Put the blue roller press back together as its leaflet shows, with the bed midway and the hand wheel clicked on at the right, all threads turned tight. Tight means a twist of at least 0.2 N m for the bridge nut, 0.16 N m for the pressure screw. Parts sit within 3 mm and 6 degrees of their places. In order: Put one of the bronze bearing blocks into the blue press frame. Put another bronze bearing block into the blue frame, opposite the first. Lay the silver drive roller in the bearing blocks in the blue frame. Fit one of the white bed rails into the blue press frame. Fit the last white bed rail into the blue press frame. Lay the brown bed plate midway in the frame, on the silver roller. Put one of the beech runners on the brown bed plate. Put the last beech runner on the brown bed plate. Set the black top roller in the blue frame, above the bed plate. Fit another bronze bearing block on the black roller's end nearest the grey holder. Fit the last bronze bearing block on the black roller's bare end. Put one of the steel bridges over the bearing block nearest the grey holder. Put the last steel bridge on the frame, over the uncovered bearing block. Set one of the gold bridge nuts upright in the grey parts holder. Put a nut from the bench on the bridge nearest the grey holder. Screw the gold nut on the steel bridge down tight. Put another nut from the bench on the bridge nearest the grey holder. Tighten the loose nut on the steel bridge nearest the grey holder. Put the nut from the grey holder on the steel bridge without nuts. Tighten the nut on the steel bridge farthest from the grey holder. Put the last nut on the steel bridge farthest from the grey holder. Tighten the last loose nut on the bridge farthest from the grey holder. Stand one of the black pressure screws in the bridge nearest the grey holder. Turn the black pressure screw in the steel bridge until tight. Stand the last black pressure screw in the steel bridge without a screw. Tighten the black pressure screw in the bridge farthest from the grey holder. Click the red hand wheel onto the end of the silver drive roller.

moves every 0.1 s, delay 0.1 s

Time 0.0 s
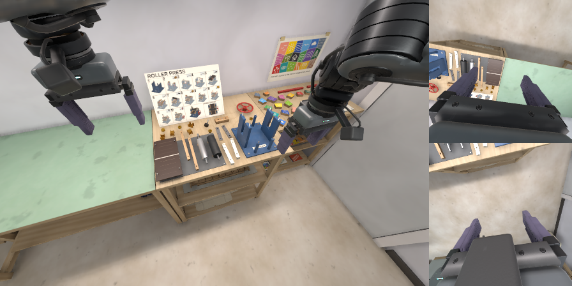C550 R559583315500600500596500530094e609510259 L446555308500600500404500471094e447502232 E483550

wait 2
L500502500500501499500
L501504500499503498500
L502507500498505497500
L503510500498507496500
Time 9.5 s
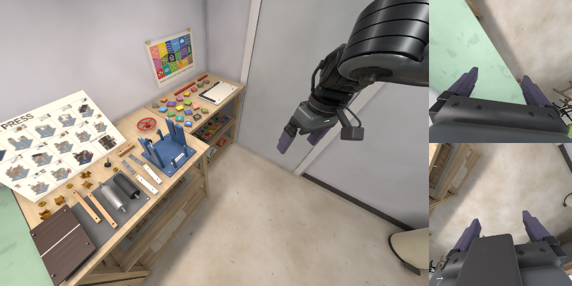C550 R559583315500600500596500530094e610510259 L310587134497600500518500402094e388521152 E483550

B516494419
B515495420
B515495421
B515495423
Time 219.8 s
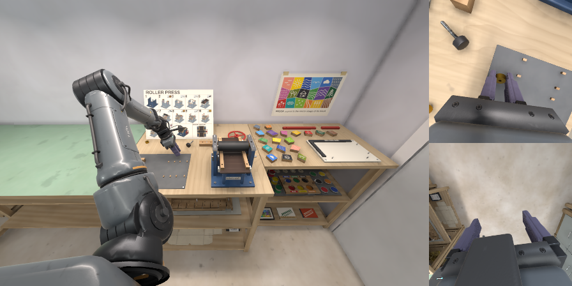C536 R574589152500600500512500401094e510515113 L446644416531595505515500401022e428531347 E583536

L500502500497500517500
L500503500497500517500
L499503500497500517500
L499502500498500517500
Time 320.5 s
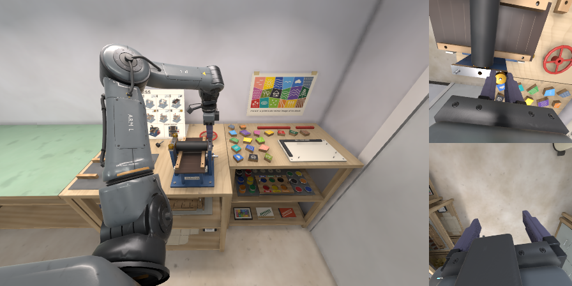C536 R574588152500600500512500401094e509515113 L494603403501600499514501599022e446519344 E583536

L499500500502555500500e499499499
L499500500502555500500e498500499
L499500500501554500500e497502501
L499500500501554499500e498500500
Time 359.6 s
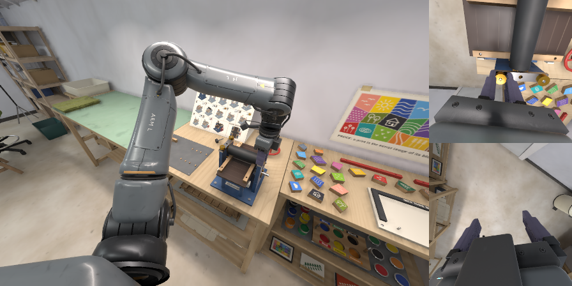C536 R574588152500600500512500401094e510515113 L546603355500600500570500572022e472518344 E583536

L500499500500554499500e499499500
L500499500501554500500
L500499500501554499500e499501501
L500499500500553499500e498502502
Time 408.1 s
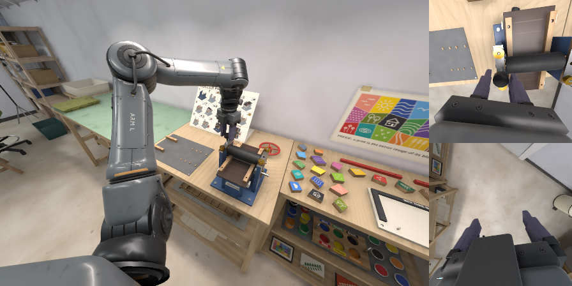C536 R574588152500600500512500401094e510515113 L514595387500600500581500441039e452517344 E583536

L500500500500445500500e500500499
L500500500500446500500e500498499
L500500500500446500500e499500500
L500500500500445500500e499501501
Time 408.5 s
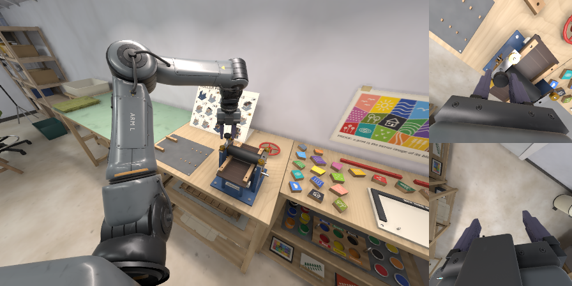C536 R574588152500600500512500401094e510515113 L514595387500600500599500510039e453517344 E583536

L500500500500445500500e499502501
L500499500500446500500e500499499
L500500500500446500500e500499499
L500500500500446500500e500499499
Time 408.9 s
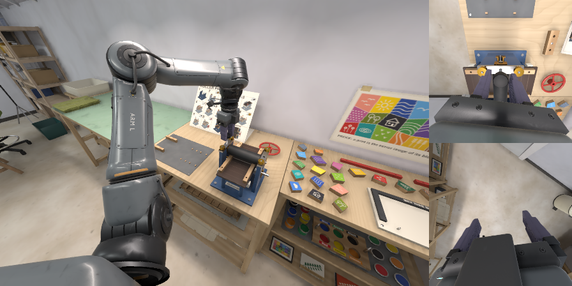C536 R574588152500600500512500401094e510515113 L514595387500600500550500587039e452517344 E583536

L500500500500446500500e500499499
L500500500500445500500e499501500
L500500500500445500500e499501501
L500500500500446500500e499501501
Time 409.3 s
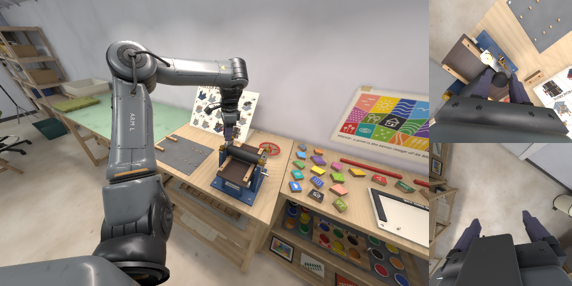C536 R574588152500600500512500401094e510515113 L514595387500600500479500598039e452517344 E583536

L500500500500446500500e500499499
L500500500500445499483e499502501
L500500500500445500500e499500500
L500500500500449500500
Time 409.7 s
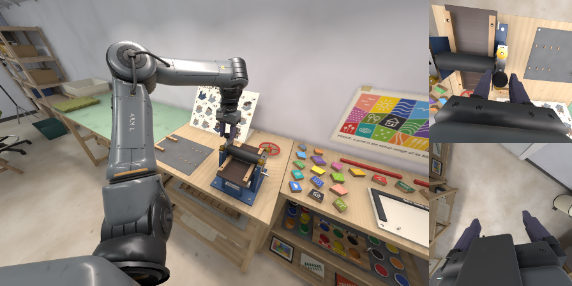C536 R574588152500600500512500401094e510515113 L514595387500600500413500550039e452517344 E583536

L500501500500469500500e499503503
L500502500500494500500
L499502500500522500500
L499502500500544500500
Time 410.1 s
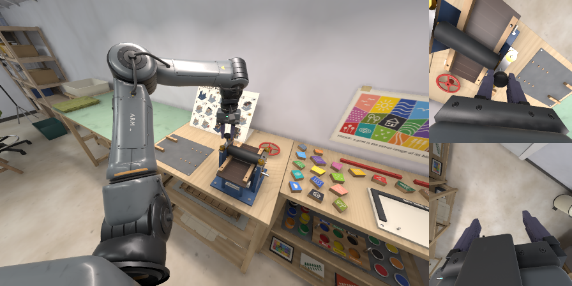C536 R574588152500600500512500401094e510515113 L514595387500600500402500521030e452518345 E583536

L500501500500553500500
L499501500500555500490
L499501500500556500500e502496496
L499501500500555501500e501501501
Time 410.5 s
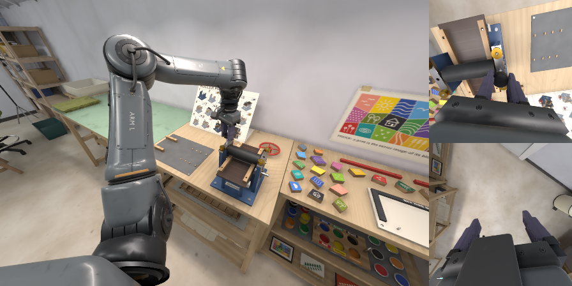C536 R574588152500600500512500401094e510515113 L514595387501600500447500585030e453515341 E583536

L499501500500555501500e500502502
L499501500500555500500
L499501500501554500500e500500500
L499501500501554500500e500501501
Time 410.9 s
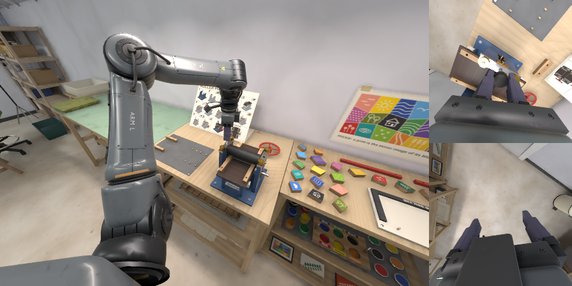C536 R574588152500600500512500401094e510515113 L514595387500600500537500593030e453515341 E583536

L499501500501555500500e500500500
L499501500501555500500e500501501
L499501500501554500500e500500500
L499501500501554500500e499500501
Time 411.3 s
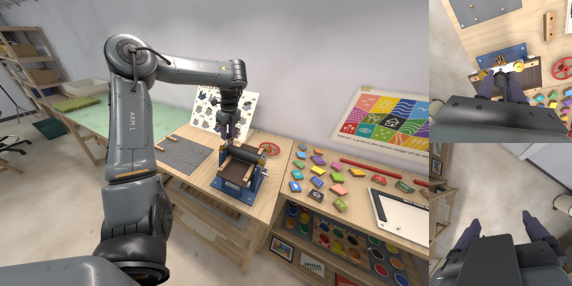C536 R574588152500600500512500401094e510515113 L514595387500600500590500544030e453514341 E583536

L499501500501555500500e498502503
L499501500500555500500e499501501
L499501500500554500500e499502501
L499500500500554500500e499501500
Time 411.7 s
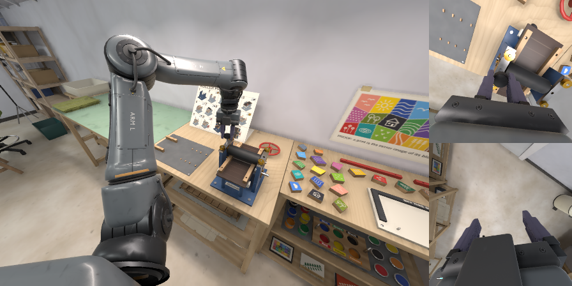C536 R574588152500600500512500401094e510515113 L514596387500600500593500463030e453515342 E583536

L499500500500555500500e500500500
L499500500500555500500e499500501
L499500500500555500500e500499500
L499500500500554500500e500500500
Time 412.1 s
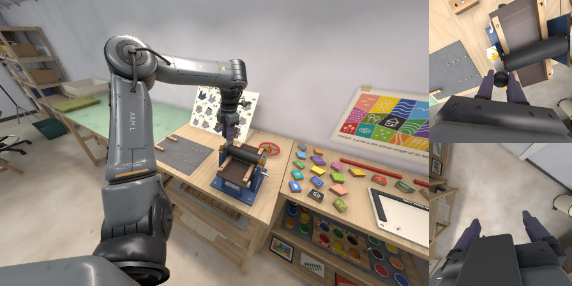C536 R574588152500600500512500401094e510515113 L514596387500600500534500406030e453515342 E583536

L499500500500554500500e500500500
L499500500500555500500e500500500
L499500500500555500500e500501501
L499500500500554500510e500499499
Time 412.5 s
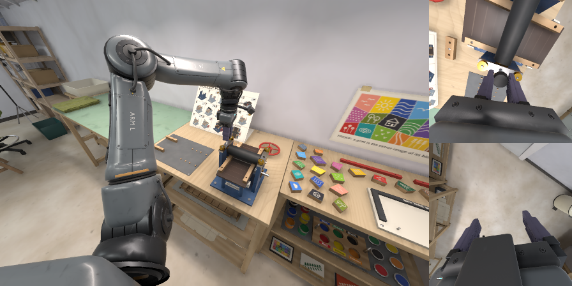C536 R574588152500600500512500401094e510515113 L514596387500600500453500412030e453515342 E583536

L499500500500554500500
L499500500500551500500
L499500500501532500500
hold
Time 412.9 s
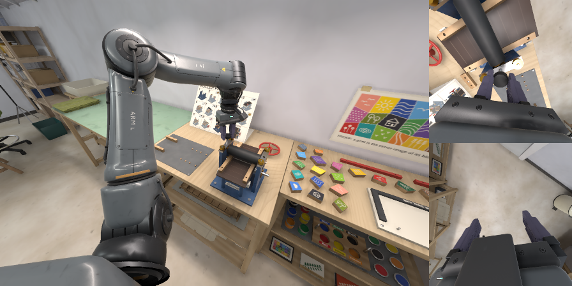C536 R574588152500600500512500401094e510515113 L514596387500600500405500468038e455512339 E583536

L501499500
L501499500500500500500
L500500500
hold
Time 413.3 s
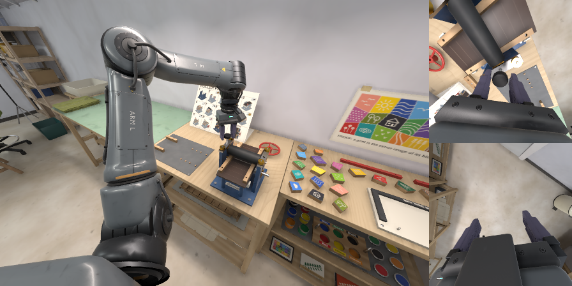C536 R574588152500600500512500401094e510515113 L514596387500600500404500472040e455512338 E583536

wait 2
L500500500500477500500
L500500500500453500500
L500500500500446500500
L500500500500446500500
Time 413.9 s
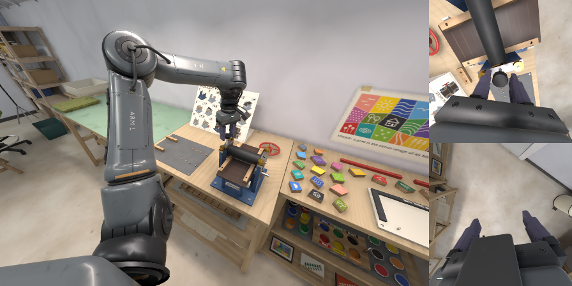C536 R574588152500600500512500401094e510515113 L514596387500600500419500441040e454514340 E583536

L500500500500445500500
L500500500500445500500e498506505
L500500500500446500500e501499499
L500500500500446500500e501498499
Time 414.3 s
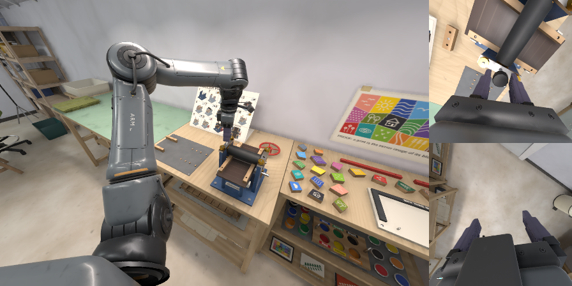C536 R574588152500600500512500401094e510515113 L514596387500600500490500401040e452518344 E583536

L500500500500446500500e500499499
L500500500500445499500e499502501
L500500500500445500500e499501501
L500500500500446500500e501499499
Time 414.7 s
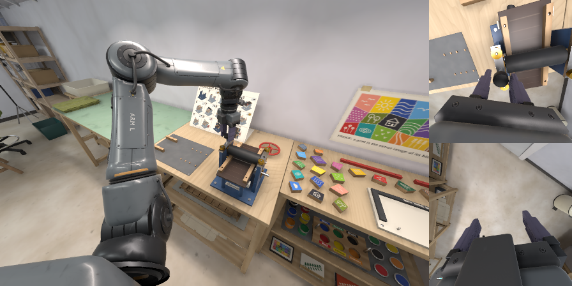C536 R574588152500600500512500401094e510515113 L514595387500600500567500426040e452517344 E583536

L501500500500446500500e500500500
L500500500500446500500e500499499
L500500500500445500500e500499499
L500500500500445500500e500499499
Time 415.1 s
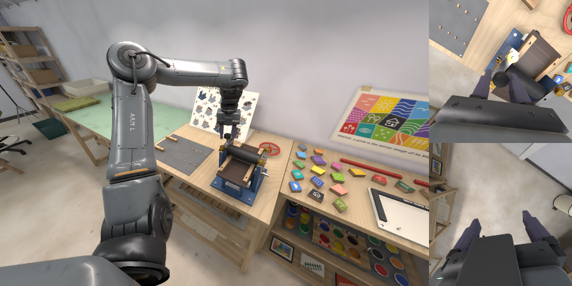C536 R574588152500600500512500401094e510515113 L514596387500600500600500500040e452517344 E583536

L500500500500446500500e499502502
L500500500500446500500e500501501
L500500500500445500500e500499499
L500500500500445500500e500500500
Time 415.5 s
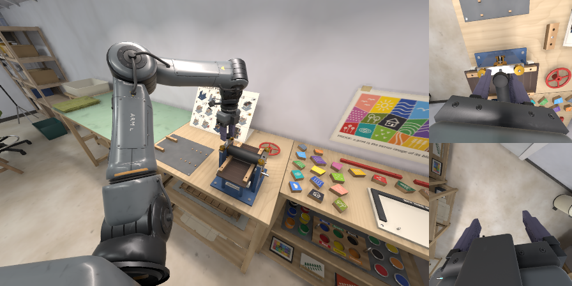C536 R574588152500600500512500401094e510515113 L514596387500600500567500574040e452518344 E583536

L500500500500446500500e500499499
L500500500500446500500e500500499
L500500500500445500500e500499499
L500500500500445499500e499501501
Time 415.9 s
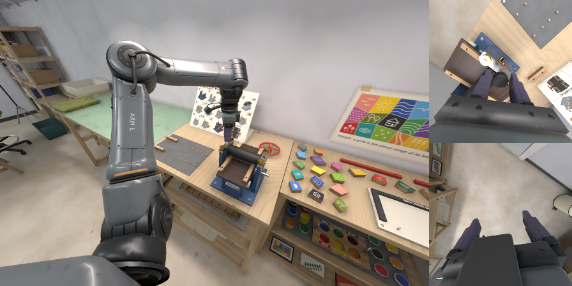C536 R574588152500600500512500401094e510515113 L514596387500600500490500599040e452517344 E583536

L500500500500446500500e499501501
L500500500500446500460e500502501
L500500500500446500500e498504504
L500500500500449499500e499501501
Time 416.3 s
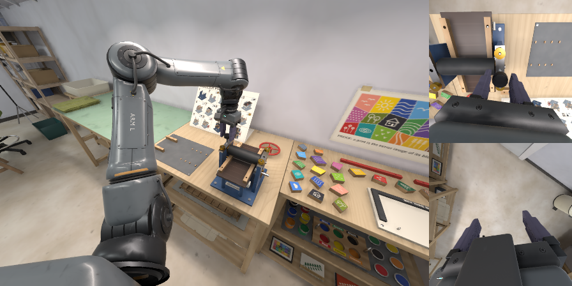C536 R574588152500600500512500401094e510515113 L514596387500600501419499559040e452518344 E583536

L500501500500468499500
L500502500500493500500
L500501500500522500500
L500500500500544500500
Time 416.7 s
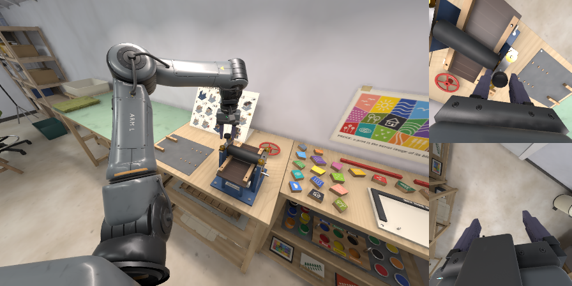C536 R574588152500600500512500401094e510515113 L514596387500600500401500516040e452518345 E583536

L500500500500552500500
L500500500500553500500
L499500500500553501500e502498499
L500500500500554501500e501501502
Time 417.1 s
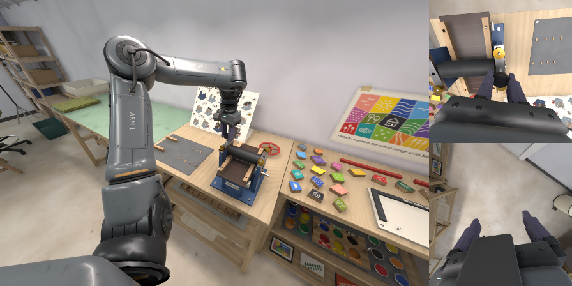C536 R574588152500600500512500401094e510515113 L514596387501600500446500584030e453515342 E583536

L500500500500554500500e500501501
L499500500500554500500
L499500500500554500500e501498498
L500500500501554500500e499502502
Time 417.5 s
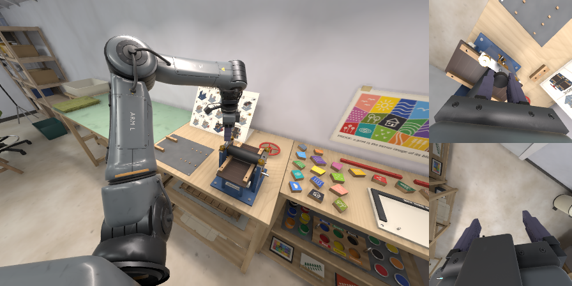C536 R574588152500600500512500401094e510515113 L514596387500600500515500599030e453515341 E583536

L500500500501553500500e500500500
L499500500500554500500e500500500
L499500500501554500500e500500500
L500500500501554500500e499500500
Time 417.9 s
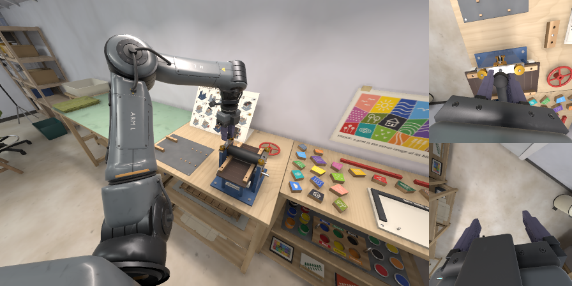C536 R574588152500600500512500401094e510515113 L514596387500600500583500556030e453515342 E583536

L500500500500554500500e499501501
L499499500500553500500e499499499
L499499500500554500500e499500500
L499499500500554500500e500500500
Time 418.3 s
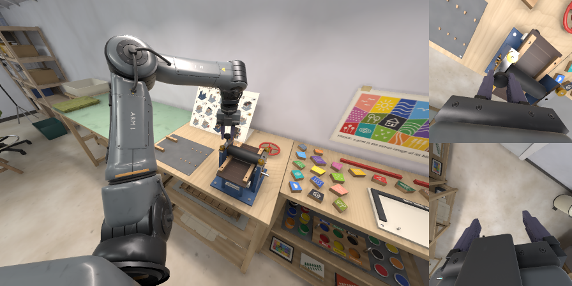C536 R574588152500600500512500401094e510515113 L514596387500600500597500477030e453515342 E583536

L499499500500553500500e500500500
L499499500500554500500e499500500
L499499500500554500500e500499499
L499499500500554500500e500500500
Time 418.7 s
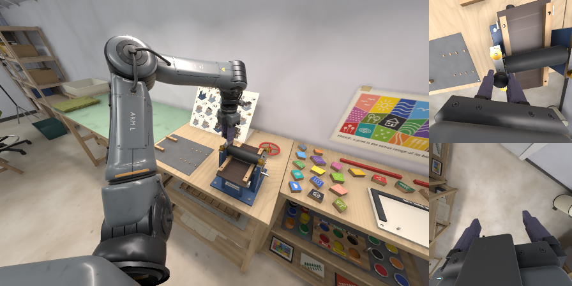C536 R574588152500600500512500401094e510515113 L514596387500600500549500413030e453515342 E583536

L499499500500554500500e500499499
L500499500500551500500e500500500
L501499500500533500500
L501500500500513500500
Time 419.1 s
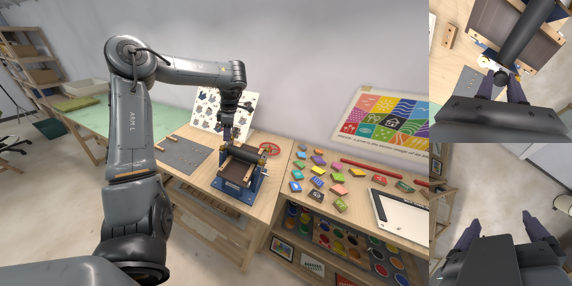C536 R574588152500600500512500401094e510515113 L514596387500600500474500403031e453515342 E583536

hold
hold
L501500500500501500514
hold
hold
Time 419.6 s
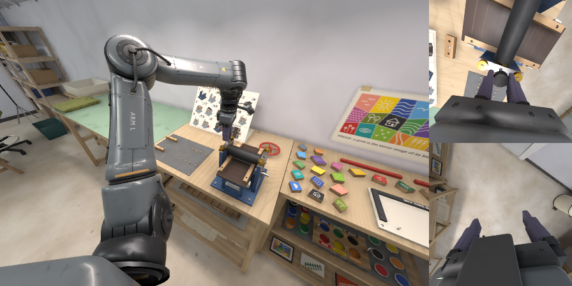C536 R574588152500600500512500401094e510515113 L514596387500600500464500407030e454515342 E583536

L500500500500501500500
hold
hold
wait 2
L500490500
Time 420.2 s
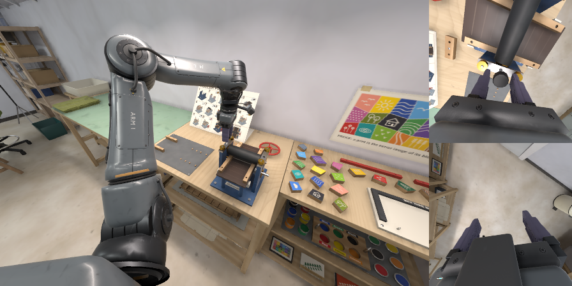C536 R574588152500600500512500401094e510515113 L514596387500600500463500407044e454515342 E583536

L500481499
L500482500
L500488500
L500493500
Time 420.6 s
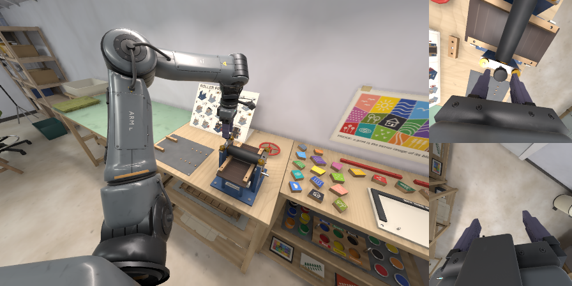C536 R574588152500600500512500401094e510515113 L514590387500600500463500407044e455512339 E583536

hold
hold
B500500499
B500500490
B500500474
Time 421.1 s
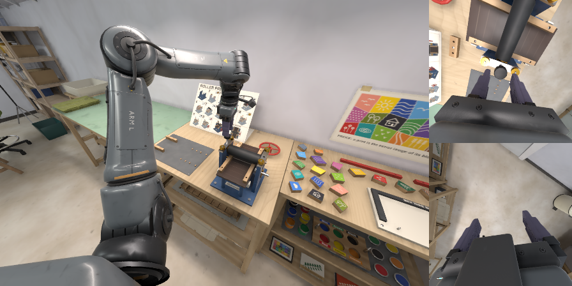C536 R574588152500600500512500401094e510515113 L514589387500600500463500407044e455511338 E583536

B500500457
B500500445
B500500439
B500500440
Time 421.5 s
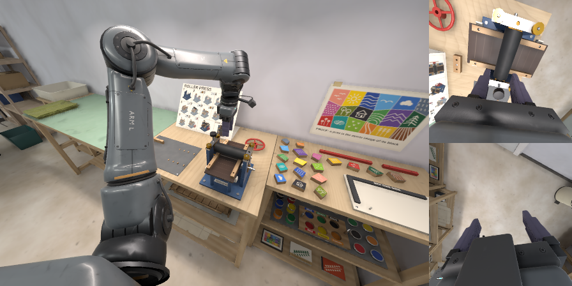C536 R574588152500600500512500401094e510515113 L514589387500600500463500407044e455511338 E583536

B500500448
L500500500 B500500460
B500500477
hold
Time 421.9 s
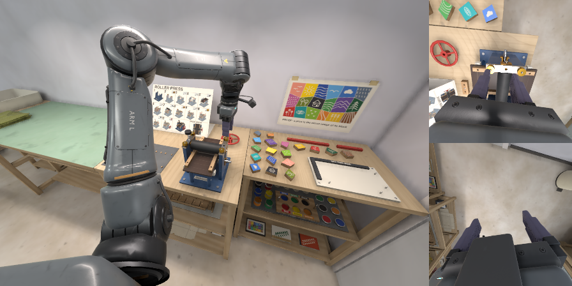C536 R574588152500600500512500401094e509515112 L514589387500600500463500407044e456511338 E583536

hold
hold
hold
hold
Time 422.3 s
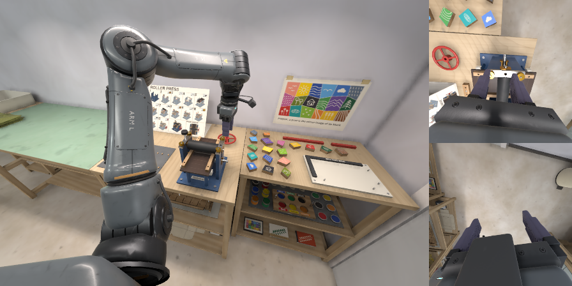C536 R574588152500600500512500401094e510515113 L514589387500600500463500407044e455511338 E583536

L498503508501497500500
L495506516502493501500
L494507518503488501500
L495506516503484501500
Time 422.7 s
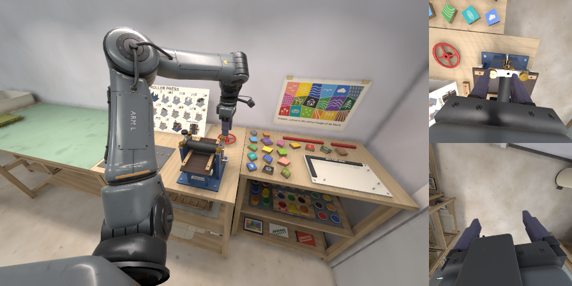C536 R574588152500600500512500401094e510515113 L513590392499600502470502405044e456513340 E583536

L496505514504482501500
L497505513505482501500
L497504511504482502500
L496503510504482502500
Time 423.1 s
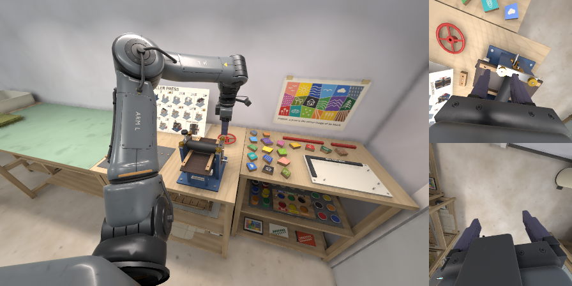C536 R574588152500600500512500401094e510515113 L511592397497600507493507400044e457515342 E583536

L496503510504482501500
L496504509504482501500
L497503510504482502500
L497503510504482502500
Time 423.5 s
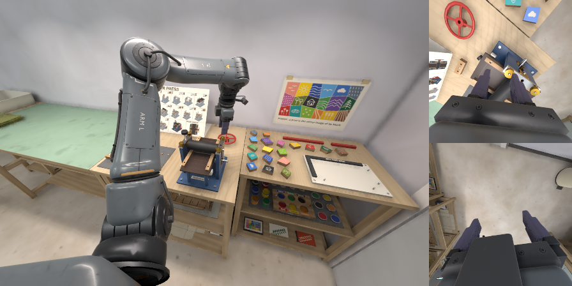C536 R574588152500600500512500401094e510515113 L510594402492599511521512403044e460516344 E583536

L497503509505482501500e510499499
L497504509505482501500e511498498
L496503509504482501500
L496503510504482501500
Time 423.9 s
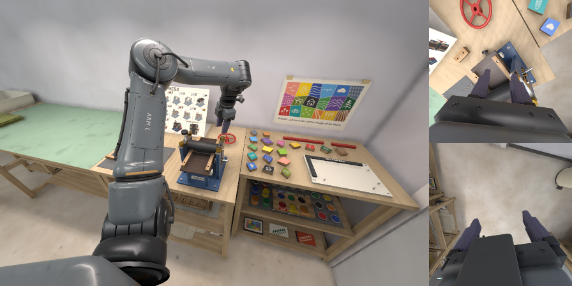C536 R574588152500600500512500401094e510515113 L508595406486598514547519414044e464516344 E583536

L496503510504482502500
L497504509504482502500e516500498
L497504508504483501500e516500498
L496503509504483501500
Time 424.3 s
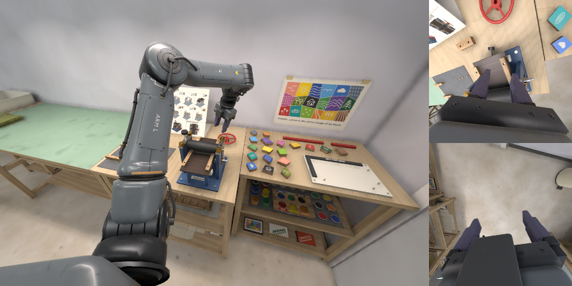C536 R574588152500600500512500401094e510515113 L507597410480597515568525431044e470518345 E583536

L496504509504482501500
L496504509504482502500e518503500
L497504509504482502500e519503499
L497503508504482502500e517507502
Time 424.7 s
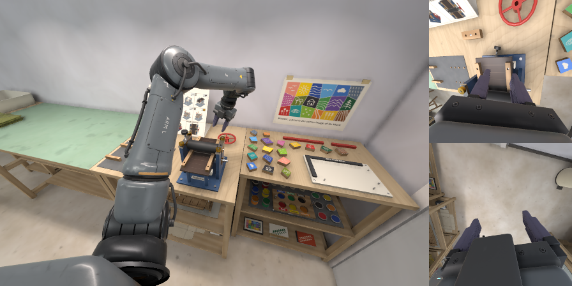C536 R574588152500600500512500401094e510515113 L505599414474595515584530454044e477520345 E583536

L496504508504482501500e517507501
L496504508504482501500e518508500
L497504508504482502500
L497504508504482502500
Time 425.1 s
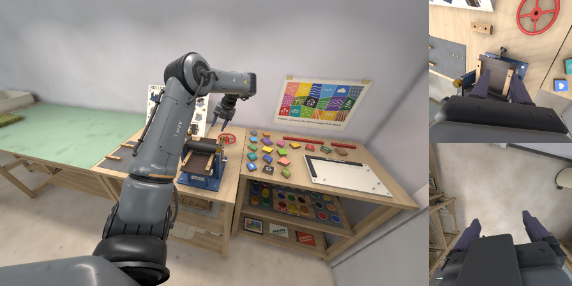C536 R574588152500600500512500401094e510515113 L503600418468594512592534481044e485523346 E583536

L497505508505482501500e517511502
L497505508505482501500e517511501
L497504508504482501500e519513501
L497504508504483501500
